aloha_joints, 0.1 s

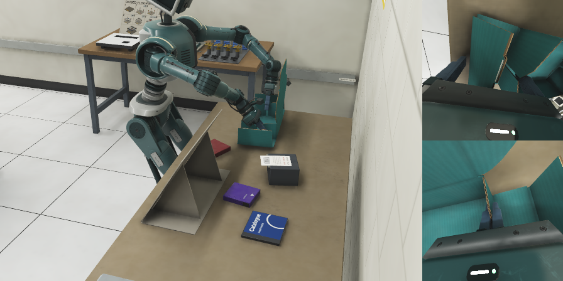R joints 87 33 -120 109 -154 63 -75, 525 -133 842, 70 -1 -72, -1 -100 0, 2. L joints 81 43 -102 89 100 -59 40, 492 162 835, -1 -34 -94, 0 -94 34, 110. Torso joints 389. Base. Camera 740 -1987 1757, -22 86 -46, 97 25 1
[1.417, 0.755, -1.773, 1.547, 1.740, -1.030, 0.699, 1.00, 1.520, 0.583, -2.096, 1.906, -2.689, 1.107, -1.309, 0.02, 0.389, 0.000, 0.000, 0.000]

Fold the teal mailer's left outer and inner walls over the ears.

[1.416, 0.753, -1.772, 1.546, 1.738, -1.028, 0.699, 1.00, 1.488, 0.573, -2.104, 1.896, -2.772, 1.131, -1.261, 0.00, 0.388, 0.000, 0.000, 0.000]
